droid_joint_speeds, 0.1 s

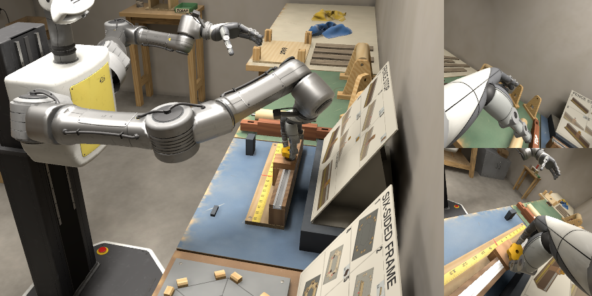R joints 91 30 -64 64 122 -83 -61, 687 17 121, -1 0 -100, -41 91 0, 23, tips 14 22 134, 16 76 136, 7 47 80, -11 44 71. L joints -57 74 53 139 29 -22 126, 461 479 264, 72 -59 -38, -69 -70 -22, 104, tips 9 10 133, 25 -112 135, 6 -113 135, -11 -113 131. Torso joints 579. Base. Camera 808 -1088 750, -24 84 -49, 97 26 -2

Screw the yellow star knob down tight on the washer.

[-0.03, 0.55, -0.36, 1.13, -0.53, 1.32, 1.99, 0.93, 0.009, 0.046, -0.009, 0.010, -0.038, -0.001, 0.001, -0.002, -0.026, 0.000, 0.000, -0.020, 0.00, 0.00, 0.00, 0.00, 0.00, 0.00, 0.00, 0.00, 0.000, 0.000, 0.000, 0.000, 0.000, 0.000, 0.000, 0.000, 0.000, 0.000, 0.000, 0.000, 0.001, 0.000, 0.000, 0.00]
